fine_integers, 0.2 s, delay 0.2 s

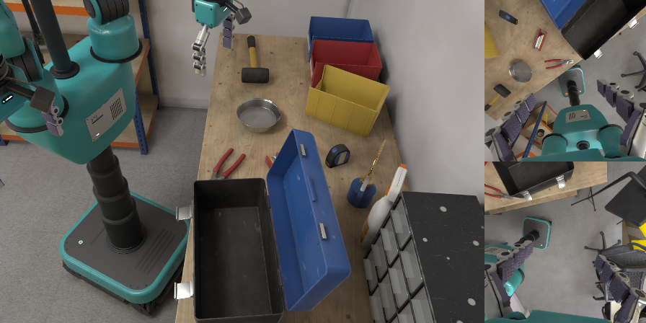R 417 -457 534, 0 0 -100, 0 -100 0, 116. L 508 3 474, 0 0 -100, 0 -100 0, 116. Camera 908 -703 1046, -27 60 -76, 89 45 4
41726,-45693,53397,-31407,-11,16,11600,50804,320,47420,-31405,-13,10,11600

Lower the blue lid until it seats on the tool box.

41975,-44825,52106,-31331,-282,-130,10899,51903,396,46956,-31422,669,-247,11300
